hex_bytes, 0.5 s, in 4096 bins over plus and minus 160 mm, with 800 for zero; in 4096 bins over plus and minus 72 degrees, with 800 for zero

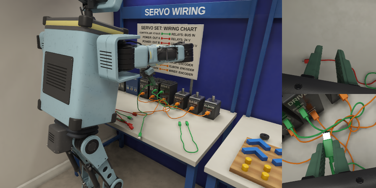R 88 364 1225, 43 88 22, 47 -1 -88, 15. L -326 347 1490, 22 95 20, 67 0 -74, 25. Base. Camera 566, 1 34 94, 100 -2 0

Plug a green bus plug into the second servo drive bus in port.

6A2289AD48F180363FFFF800800800800800800C67800800800
